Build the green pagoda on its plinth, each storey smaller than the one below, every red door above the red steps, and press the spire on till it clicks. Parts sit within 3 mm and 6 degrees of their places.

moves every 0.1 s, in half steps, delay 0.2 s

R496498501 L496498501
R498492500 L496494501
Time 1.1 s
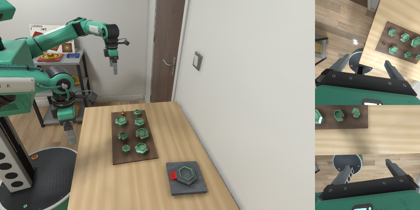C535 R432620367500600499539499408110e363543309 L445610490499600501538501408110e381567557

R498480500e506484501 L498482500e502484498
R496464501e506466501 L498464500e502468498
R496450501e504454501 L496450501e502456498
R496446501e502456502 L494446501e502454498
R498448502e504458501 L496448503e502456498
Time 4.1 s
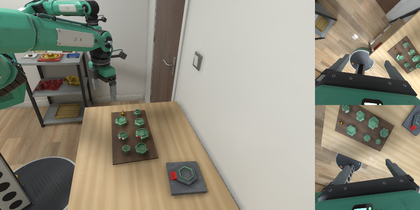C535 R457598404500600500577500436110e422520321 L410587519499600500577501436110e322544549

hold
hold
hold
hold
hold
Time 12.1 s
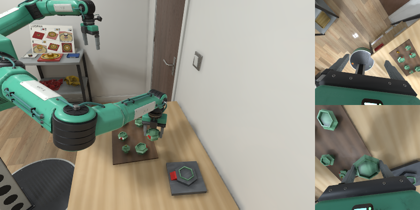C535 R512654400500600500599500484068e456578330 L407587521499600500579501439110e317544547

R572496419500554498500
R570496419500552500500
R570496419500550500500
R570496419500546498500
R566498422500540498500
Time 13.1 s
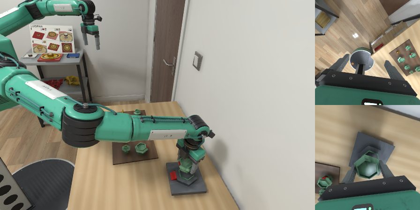C535 R547657361500600500560500420068e459580334 L406587521499600500579501439110e317544547

hold
hold
R496496501
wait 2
R496496501
hold
R496496501
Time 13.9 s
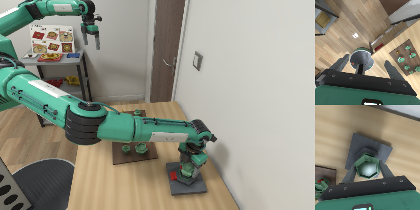C535 R548660360500600500560500420068e461580336 L406587521499600500579501439110e317544547

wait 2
R496498501
R496502501
R494504501498500500500
R494506499
R494506499
R496506499
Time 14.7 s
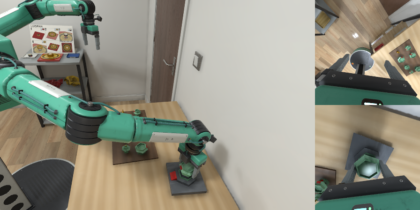C535 R548661360500600500560500420068e461581337 L406587521499600500579501439110e317544547

R498506500
R498506500
R496506501
R496506501
R496504501
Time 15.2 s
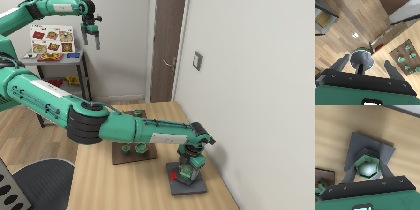C535 R548664360500600500560500420068e461581338 L406587521499600500579501439110e317544547

hold
hold
R498496500
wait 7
R496496501500500500514
hold
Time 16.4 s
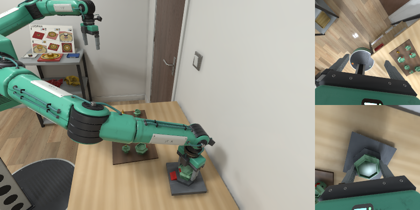C535 R548665360500600500560500420068e462581338 L406587521499600500579501439110e317544547

hold
hold
R498494498
R498480498
R494462503
R482446514
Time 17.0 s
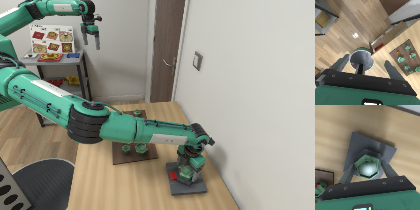C535 R548665360500600500560500420082e461581338 L406587521499600500579501439110e317544547

R467442527500502500495
R446456549
R430476567500500500500
R419490577
R417496577
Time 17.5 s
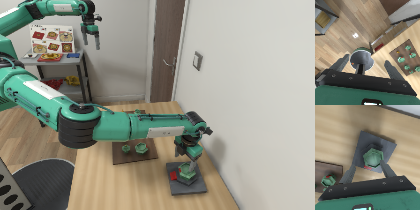C535 R542654366500600500560500420077e457579331 L406587521499600500579501439110e317544547

R415498578
R417500577
R418500579502498502500
R418498579
R417498577
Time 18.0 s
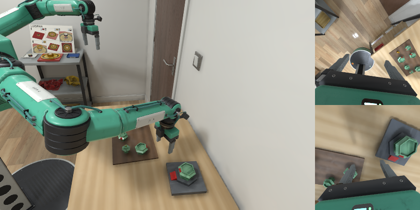C535 R521653386500600499560499420077e453577326 L406587521499600500579501439110e317544547

R417498577
R417498577
R417498577
R417500577
R417498577500498500500
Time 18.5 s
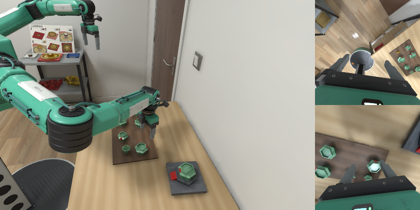C535 R500653407500600500560500420077e455578328 L406587521499600500579501439110e317544547

R419498577
R417500577e533506555
R419502575e534504561
R423504574e533506565
R431514562500498502500
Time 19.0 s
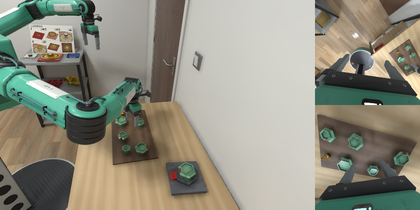C535 R477653429500600499561499421077e463580342 L406587521499600500579501439110e317544547

R446518549
R465522531
R481520516
R491514504
hold
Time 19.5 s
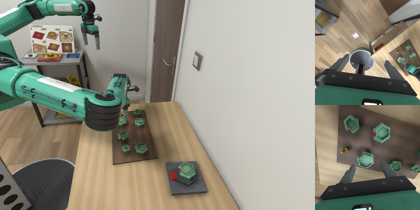C535 R464657442500600499562500421077e468582352 L406587521499600500579501439110e317544547

hold
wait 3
R498496498
hold
hold
R498500498
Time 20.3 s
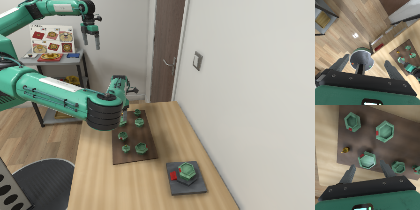C535 R463659443499600500562500421077e468583353 L406587521499600500579501439110e317544547

R496514499
R494530499
R494544501502500498500
R494548501
R496540499
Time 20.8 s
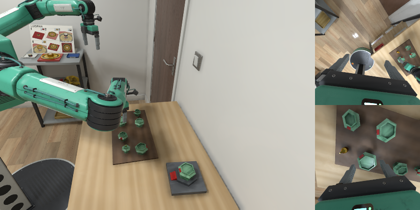C535 R462664443500600500562500421077e468584354 L406587521499600500579501439110e317544547

R498526498
R498512498
hold
hold
R498496500500500500460
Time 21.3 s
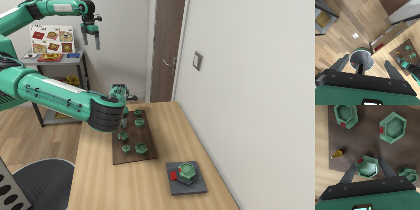C535 R462672443500600500562500421077e469587355 L406587521499600500579501439110e317544547

R498498500500500500460
R498498500500500500460
R496498501500500500490
R496498501500500500490
R496498501500500500490
R498498498
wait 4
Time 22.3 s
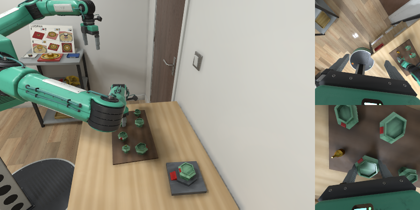C535 R462672443500600500562500421063e469587355 L406587521499600500579501439110e317544547

R498480500
R500458498
R505434493e497474484
R515424481e491476473
R539430460500492500500e483478454
R561448437500480500500
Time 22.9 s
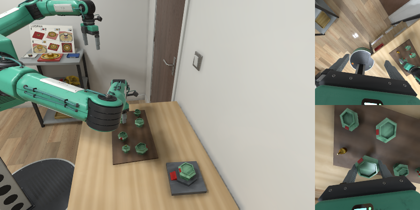C535 R463662442500600501562500421063e468584353 L406587521499600500579501439110e317544547

R575466426500466500500
R578476421500452498500
R578484421500442498500
R576486422498434498500
R576488422498430500500
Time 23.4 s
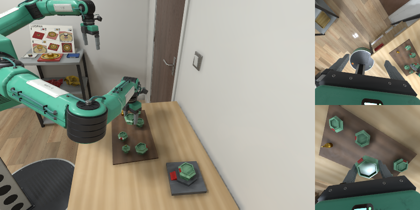C535 R481652425500600501582500442063e461579337 L407587521499600500579501439110e317544547

R578488421500430500500
R578488420500430498500
R580488419500430498500
R578486421500430498500
R578486421500428498500
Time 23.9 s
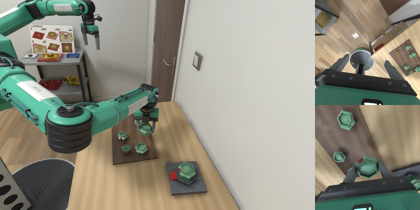C535 R502650404500600500600500501063e454577327 L406587521499600500579501439110e317544547

R578488421500428498500
R578490421500430500500
R578490420500430498500
R576490422500432498500
R578492421500436498500
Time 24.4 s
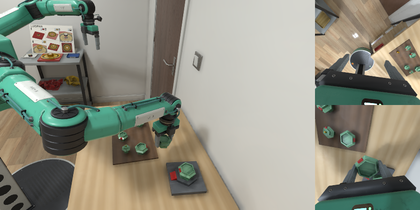C535 R524648383499600500579500561063e453577325 L406587521499600500579501439110e317544547

R575496424498446498500
R566504432498460498500
R553512447500474498500
R534518465
R515520483
